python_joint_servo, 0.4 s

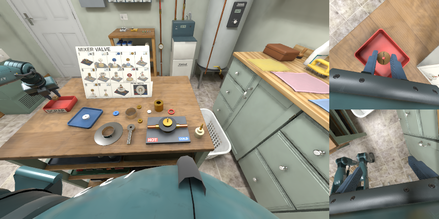R joints 28 103 -7 114 -70 104 -158, 311 -438 256, 0 0 -100, 0 -100 0, 110. L joints 98 74 -112 57 -94 58 34, 483 702 79, 28 31 -91, 74 -68 0, 31. Torso joints 340. Base. Head 10 46. Camera 109 14 470, 69 12 -72, 17 -99 0
right.servo_j([0.485, 1.796, -0.124, 1.989, -1.229, 1.817, -2.749])
right.gripper.move(0.110)
left.servo_j([1.708, 1.297, -1.960, 0.990, -1.638, 1.004, 0.591])
left.gripper.move(0.031)
torso.move(0.340)
base.move(0.000, 0.000, 0.000)
head.move(0.169, 0.798)

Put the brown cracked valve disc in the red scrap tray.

right.servo_j([0.481, 1.796, -0.118, 1.988, -1.228, 1.819, -2.749])
left.servo_j([1.711, 1.297, -1.997, 1.005, -1.630, 0.977, 0.609])
left.gripper.move(0.000)
